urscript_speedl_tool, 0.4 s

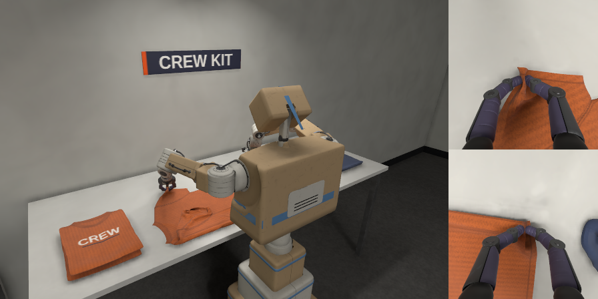R 146 785 1564, -15 96 23, 84 0 55, 0, tips 0 -6 146, 0 11 146. L -320 816 1404, -12 83 54, 97 0 23, 0, tips 0 9 147, 0 -8 147. Base. Camera 1633, 0 37 93, 100 -1 0

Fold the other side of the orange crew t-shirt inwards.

speedl(in_tool([0.000, -0.001, 0.000, 0.00, 0.00, 0.00]), a=5) # right
rq_move(255) # right
set_thumb([0.000, 0.000, 0.000]) # right
set_index([0.000, 0.000, 0.000]) # right
speedl(in_tool([0.015, 0.001, -0.075, 0.02, -0.01, -0.03]), a=5) # left
rq_move(255) # left
set_thumb([0.000, 0.031, 0.027]) # left
set_index([0.000, -0.041, 0.042]) # left
set_base([0.000, 0.000, 0.000])
